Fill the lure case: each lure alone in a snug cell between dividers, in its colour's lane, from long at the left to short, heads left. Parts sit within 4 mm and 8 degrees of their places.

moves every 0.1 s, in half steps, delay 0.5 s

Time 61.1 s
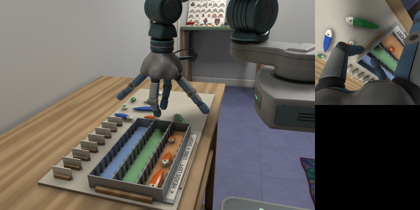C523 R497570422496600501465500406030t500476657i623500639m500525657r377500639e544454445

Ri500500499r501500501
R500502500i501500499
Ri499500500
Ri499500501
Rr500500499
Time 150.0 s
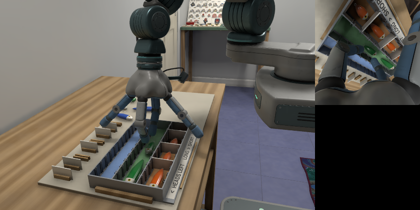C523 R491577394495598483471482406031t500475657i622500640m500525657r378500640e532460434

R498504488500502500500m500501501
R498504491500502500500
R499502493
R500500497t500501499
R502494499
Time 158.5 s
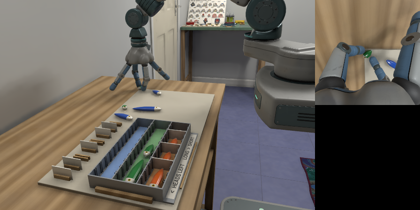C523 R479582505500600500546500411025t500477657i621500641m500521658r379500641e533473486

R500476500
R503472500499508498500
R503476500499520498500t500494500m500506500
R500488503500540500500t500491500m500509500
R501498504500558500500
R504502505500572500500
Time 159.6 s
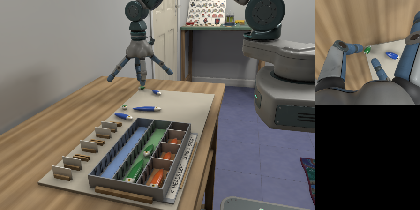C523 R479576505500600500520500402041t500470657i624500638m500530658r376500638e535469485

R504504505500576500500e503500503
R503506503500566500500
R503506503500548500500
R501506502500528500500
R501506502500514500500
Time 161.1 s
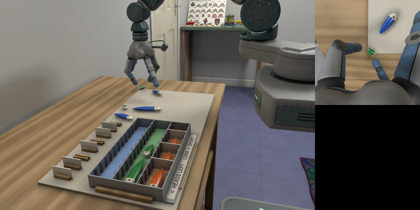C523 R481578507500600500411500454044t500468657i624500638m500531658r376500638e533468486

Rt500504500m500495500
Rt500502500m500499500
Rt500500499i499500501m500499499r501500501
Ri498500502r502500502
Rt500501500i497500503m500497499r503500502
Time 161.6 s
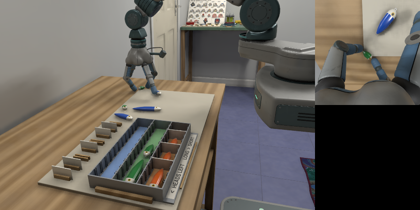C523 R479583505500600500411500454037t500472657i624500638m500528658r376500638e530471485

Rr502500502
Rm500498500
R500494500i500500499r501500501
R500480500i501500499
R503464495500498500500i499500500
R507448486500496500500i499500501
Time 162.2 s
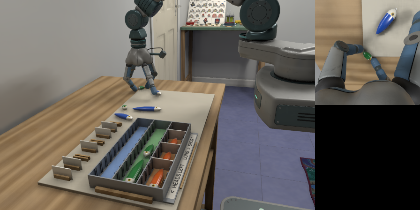C523 R479583505500600500411500454034t500473657i622500640m500526657r378500640e530471485

R517444467500492500500
R531452440499486498500
R538470415499480498500
R544488397499476498500
R547500388500474500500
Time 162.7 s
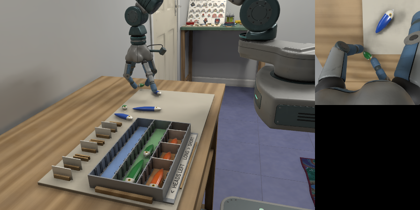C523 R479579504500600500411500454034t500473658i621500640m500526658r380500641e531469484

R543502383500474500500
R537502383499474498500
R530502381499474498500
R526504379499472498500
R520502378499472498500
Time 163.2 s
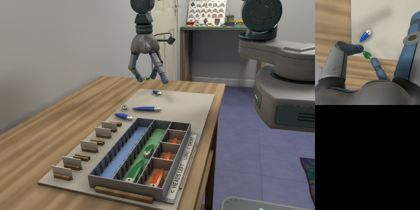C523 R487569487500600500419500442034t500473658i620500641m500526658r380500641e542458475

R515502378499474498500
R506502377499474498500e490502451
R498504376500474500500e482508447
R491504377500474500500
R483508384499474498500
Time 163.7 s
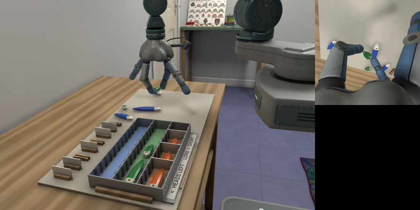C523 R496569456499600500435500424034t500473658i620500641m500526658r380500641e547453461

R476516394499476498500
R477520417498482501500
R482518445498488501500
R491514471
R497508490500496500500
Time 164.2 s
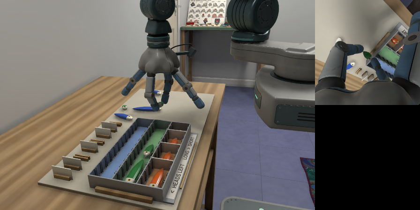C523 R498569423500600501456500410034t500473658i620500641m500526658r380500641e543454447

hold
R498502501498500501500
hold
hold
R500514500
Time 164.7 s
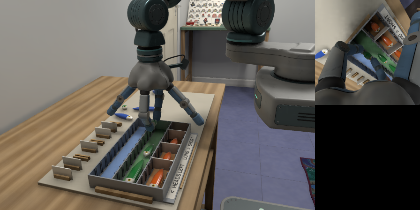C523 R493573404500600500469500405034t500473658i620500641m500526658r380500641e535458434

R500526500500498500500
R501534502
R500532500500498500500
R502526499
R500520500
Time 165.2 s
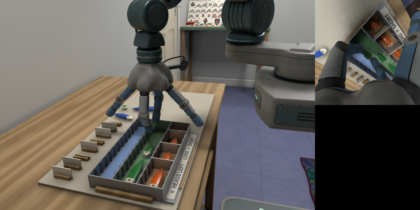C523 R493573404500600500470500405034t500473658i620500641m500526658r380500641e535458434

R501514502
R500508500
R500504500t500501500m500499500
Rt500499500m500501500
Rt500496500m500503500
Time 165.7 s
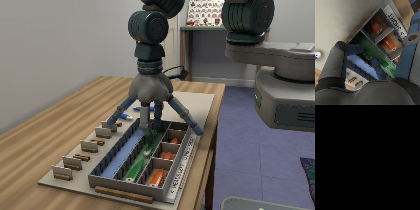C523 R493579404500600500471500404034t500473658i620500641m500526658r380500641e531461431

Rt500495500m500505500
Rt500497500i501500499m500505500r499500499
Ri502500498m500503500r498500498
Ri503500497r497500498
Rr497500498
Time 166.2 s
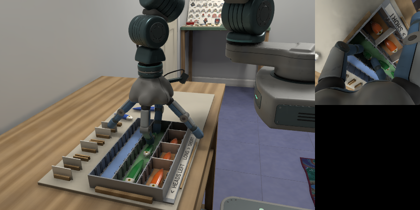C523 R493581404500600500471500404034t500473658i620500641m500526658r380500641e530461431

Ri502500498
Rr499500499
hold
hold
R500488500
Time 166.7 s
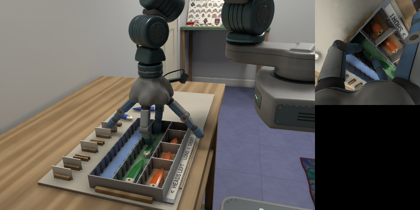C523 R493581404500600500471500404044t500469658i622500640m500531658r378500640e530461431

R500472500
R500456503
R496450508500504500500t500506500m500494500
R489460527500516500500
R479476549502528499500t500506500m500494500
R466490578502542499500t500502499i500500501m500497499
R458498596500552500500t500502499i499500501m500497499r501500501
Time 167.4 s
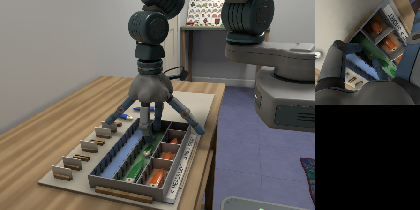C523 R493578404500600500471500404044t500469658i624500638m500531658r376500638e532460432

R454502610500558500500i499500501
R453506612500562500500t500501500i498500502
R453514612500562500500i498500502r501500501
R453522612500560500500
R457530604500556500500r501500501
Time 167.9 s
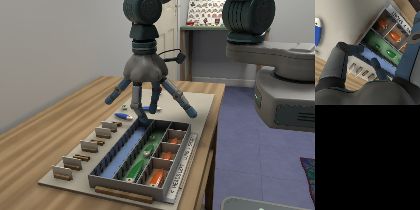C523 R488569414500600500453500412031t500475657i624500638m500525658r376500638e535456440

R461532590501550502500i499500501
R472528563501536502500i499500501
R484520540501522502500
R493510519i501500499
hold
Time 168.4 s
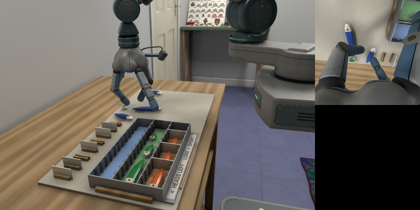C523 R477571440501600500417500445028t500476657i622500640m500523657r377500639e529460453

hold
R500504497500500500500
hold
R500502500
R496508495m500499500
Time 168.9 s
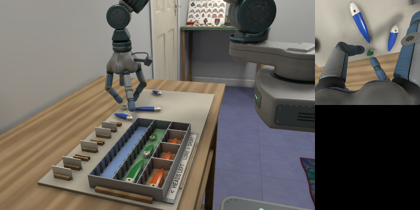C523 R470577458500600500403500476028t500477657i621500641m500523657r378500640e523464459

R488520486500498500500t500501500i499500501r501500501
R484528484500496500500
R491522492m500499500e492516499
R499516498t500504500i503500497m500496500r497500497
R501510502i503500497r497500497
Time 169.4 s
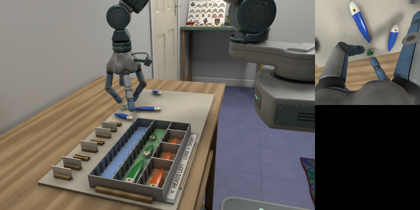C523 R470577458500600500403500476028t500477657i622500640m500523657r378500640e523465459

Rt500504500m500496500
Rt500504500m500496500
Rt500504500m500496500
Rt500504500m500496500
Rt500500499m500499500
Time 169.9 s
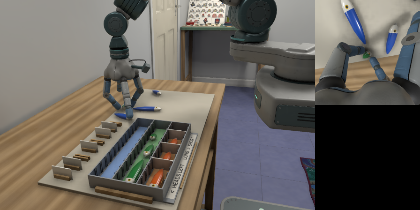C523 R468582456500600500403500475024t500478657i622500640m500521657r378500640e520468458

Rt500500499i498500502m500498499r503500502
Ri496500504r504500504
R500500500t500502500i496500504
R500486500i496500503r503500503
R501472502500502500500i499500500
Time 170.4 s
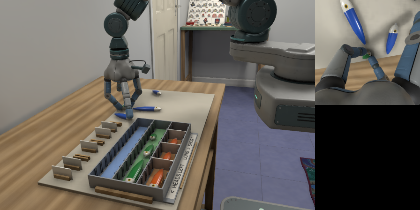C523 R467582456500600500403500475014t500484658i624500638m500517658r376500638e520468458

R504466515500512500500i499500500r500500499
R508468535500528500500i499500501r500500499
R516480565500550500500r501500501
R522494588500570500500
R525502604500582500500
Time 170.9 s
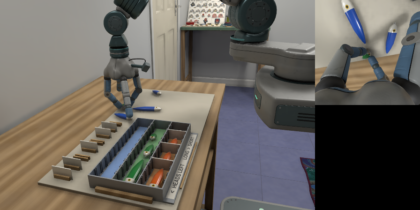C523 R467580456500600500403500475014t500483657i619500642m500516657r380500642e520468458

R526502609500586500500
R526502612500588500500r498500499
R526504609500586500500
R523510598500578500500
R520516583502566499500
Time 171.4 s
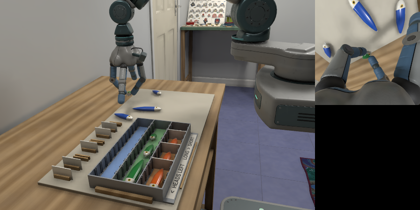C523 R471574471500600500401500517014t500484657i618500643m500517658r381500643e526464464

R514524554502544499500
R506532529501522502500
R502530512501508502500
R500524503
R500514500500500500500
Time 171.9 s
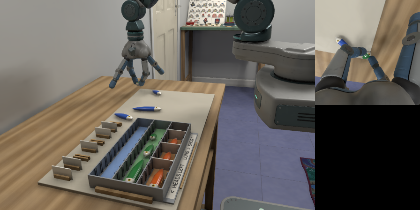C523 R478575499500600500440500580014t500484657i618500643m500517658r380500642e530464478

R500508500
R500504500t500501500m500499500
Rt500499500m500501500
Rt500497500m500503500
Rt500494500m500505500
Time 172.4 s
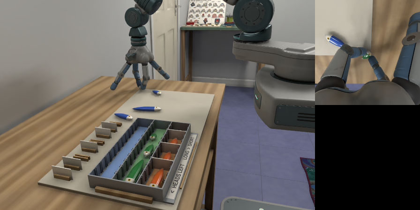C523 R479581505500600500454500589014t500484657i618500643m500517658r380500642e528468483

Ri503500498m500506500r498500498
Ri504500496m500504500r497500497
Ri504500496
Ri503500497r498500498
hold
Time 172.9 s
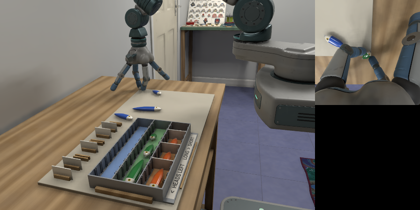C523 R479582505500600500454500589018t500482658i618500643m500518658r380500642e527469483

Rr499500499
Ri501500499
hold
hold
R500490500
R500476500
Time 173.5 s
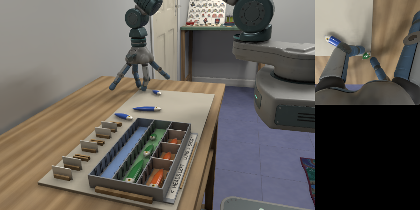C523 R479582505500600500454500589027t500477658i623500639m500523658r377500639e527469483

R500472500500492500500
R503478500500478500500t500494500m500505500
R503488503500460500500t500491500m500508500
R504496505500442500500
R502500506500428500500
R504502505500420500500m500502500e512506511
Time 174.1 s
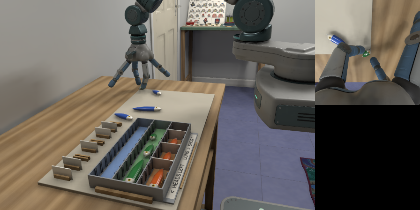C523 R479579505500600500453500588027t500477658i624500638m500523658r376500638e528467482

R505504506500418500500
R506504508500416500500
R502502506500416500500
R504502505500418500500
R505504506500424500500
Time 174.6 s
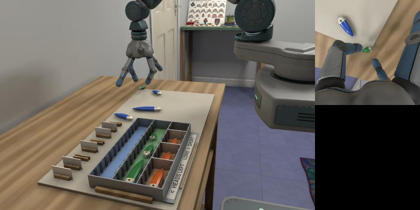C523 R480576505500600500417500556043t500469658i624500638m500531658r376500638e531466483

R504506505502432499500
R501506502502452499500
R501506502500472500500
R501506502500488500500
R500504500500494500500
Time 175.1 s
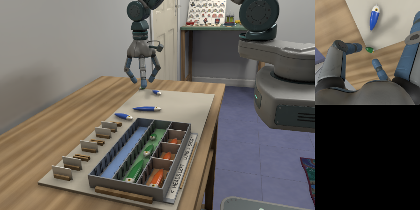C523 R481576507500600500401500484044t500469658i624500638m500531658r376500638e533467485

hold
R500502500
hold
hold
hold
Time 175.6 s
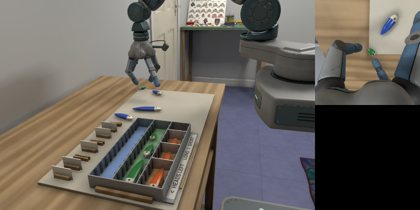C523 R482577508500600500411500454044t500469658i624500638m500531658r376500638e534468486

R494518490500502500500
R487532482500504500500
R490530485
R496520495t500506500m500494500
R501512502
R500508500t500506500m500494500
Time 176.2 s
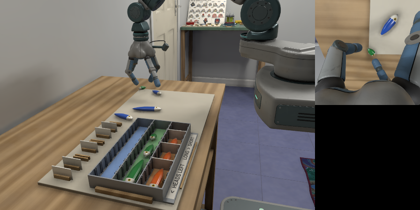C523 R481578508500600500412500453044t500469658i624500638m500531658r376500638e534468486

Rt500502499i499500501m500497499
Ri498500502r501500501
R500504500
Ri498500502
Ri498500502r501500501
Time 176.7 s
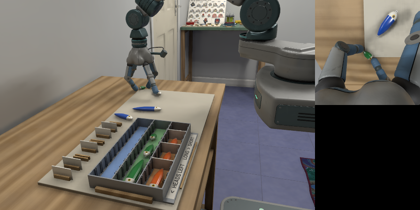C523 R480583505500600500411500454034t500474658i624500638m500527658r376500638e530471485

hold
Ri500500499
R500494500
R500480500t500501500i499500500
R503462495
R508446485500496500500i501500500
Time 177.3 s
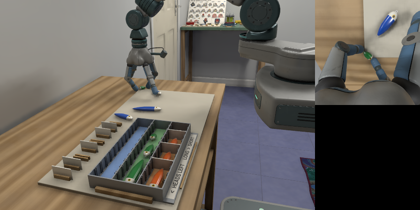C523 R480583505500600500411500454033t500474657i621500640m500526657r377500639e530471485

R517444465500490500500i501500500
R529454439500486500500i499500501
R539472412500480500500
R544488395500476500500i499500501
R545500386499474498500
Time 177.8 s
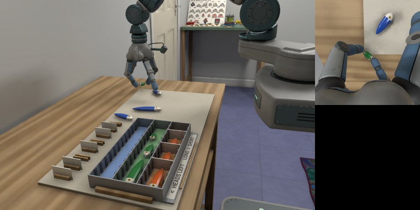C523 R480579505500600500411500454033t500474657i620500641m500526657r378500640e532469485

R543502383499474498500e534478456
R539502381499474498500
R534502379499474498500i501500499
R529504376499472498500
R522502377499472498500
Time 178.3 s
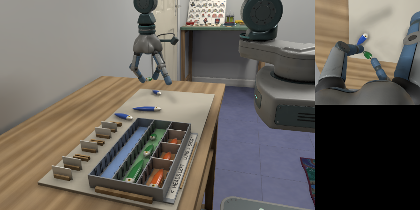C523 R489568484499600501420500440033t500474657i620500642m500526657r378500640e543458475

R518502378499474498500i501500499
R511502376499474498500
R504504374500474500500
R498504374500474500500i499500501
R493508380499474498500
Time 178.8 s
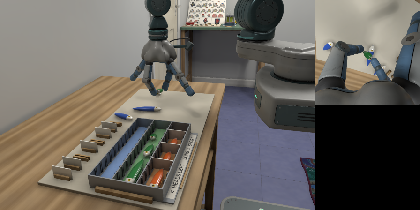C523 R498569452500600500437500422033t500474657i621500641m500526657r378500640e549453462

R487516391497476500500
R485520414498480501500i500500499
R488518442500488500500
R493514470500494500500
hold
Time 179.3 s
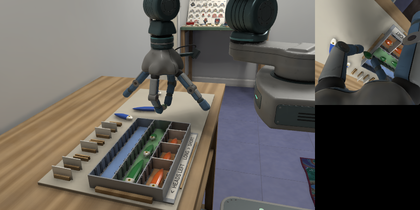C523 R500569419500600501457501410033t500474657i621500641m500526657r378500640e544453446

hold
hold
hold
R500514500t500502499m500498499r501500501
R500528500m500497499
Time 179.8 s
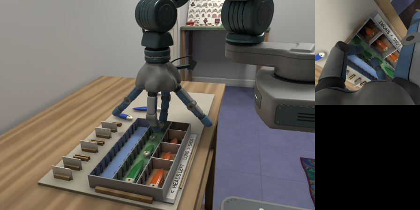C523 R497573402500600501469501405033t500474657i621500641m500526657r378500640e537456433

R500534500i499500501r502500502e489514493
R500534500e490514495
R500526500
R500520500i499500501r501500501
R499512498
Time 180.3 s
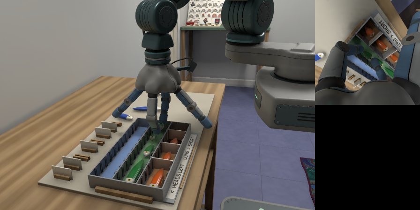C523 R497573402500600500469500405033t500474657i621500641m500526657r378500640e536457433

R500508500m500498499
Rt500501500m500499500
Rt500499500i501500500m500501500
R501502502t500497500m500503500
Rt500497500r499500500
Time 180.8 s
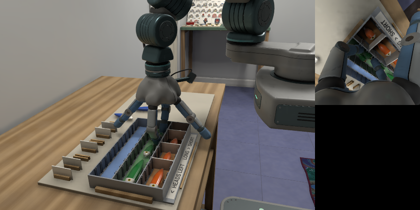C523 R497581402500600500469500405033t500474657i620500642m500526657r380500642e533460431

Ri501500499r499500499
R500500500i502500498m500502500r498500498
R500486500t500499500i503500497m500501500r497500497
R500468500r497500497
R497456500i502500498
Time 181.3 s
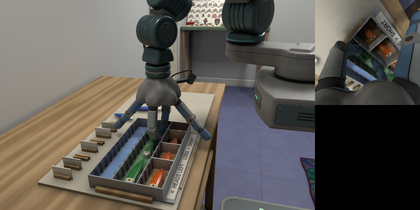C523 R497581402500600500469500405037t500472657i620500642m500528658r380500642e533461430

R494456500504500499500t500505500m500495500
R480472498513500497500i501500499r499500499
R468492496522502495500m500495500
R466508494525502495500t500505500m500495500
R473514496523502496500t500505500m500495500
